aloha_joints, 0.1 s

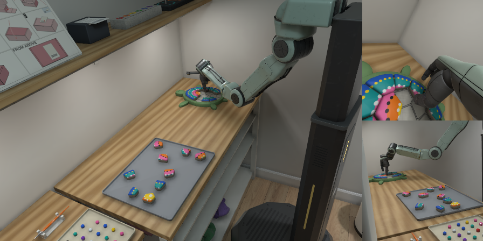R joints 19 34 72 -35 -70 48, 737 -335 61, 10 -18 -98, 42 -89 21, 32, tips 19 20 149, 20 90 150, 8 53 79, -13 50 70. Torso joints 626. Base. Camera -294 1056 893, 57 -62 -53, -77 -63 -9
[0.329, 0.590, 1.255, -0.602, -1.229, 0.829, 0.28, 0.019, 0.020, 0.149, 0.020, 0.090, 0.150, 0.008, 0.053, 0.079, -0.013, 0.050, 0.070, 0.626, 0.000, 0.000, 0.000]

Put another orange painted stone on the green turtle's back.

[0.324, 0.559, 1.362, -0.552, -1.265, 0.736, 0.35, 0.019, 0.016, 0.149, 0.020, 0.096, 0.150, 0.008, 0.053, 0.086, -0.013, 0.049, 0.077, 0.626, 0.000, 0.000, 0.000]
